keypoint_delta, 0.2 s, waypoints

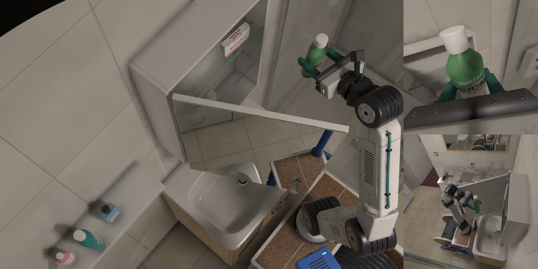R 230 965 596, -53 30 80, 83 -4 56, 56. Camera 2695, -5 93 37, 100 5 0

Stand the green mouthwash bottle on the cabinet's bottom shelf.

R490542522501515487479516484
